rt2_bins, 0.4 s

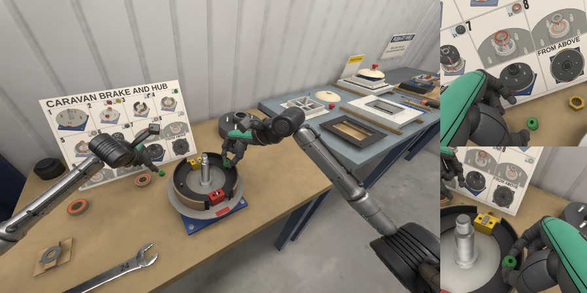R 515 -96 123, -12 33 -94, 94 34 0, 6, tips 15 32 123, 16 61 124, 7 45 63, -10 43 55, -22 42 50. L 591 148 64, 15 -31 -94, -91 -41 -1, 26, tips 15 -18 124, 16 -75 125, 6 -44 74, -10 -40 66, -21 -39 60. Base. Head -8 32. Camera 151 -13 491, 76 -12 -64, -14 -99 2

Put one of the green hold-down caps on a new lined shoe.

0 128 128 121 129 129 128 255 128 128 128 128 128 128 128 128 128 128 128 128 128 128 128 128 128 128 128 128 128 185 128 128 128 128 128 128 128 128 128 128 128 128 128 128 128 128 128 128 128 128
